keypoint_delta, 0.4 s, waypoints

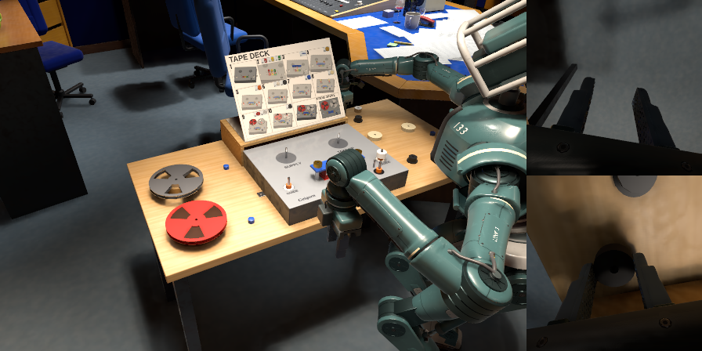R 303 811 1540, 0 100 0, 43 0 -90, 40. L 150 660 644, 0 100 0, 24 0 -97, 41. Base. Camera 838, -1 59 81, 100 2 0

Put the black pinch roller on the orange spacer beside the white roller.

R518446492515501464483501536 L500500500 B500500500
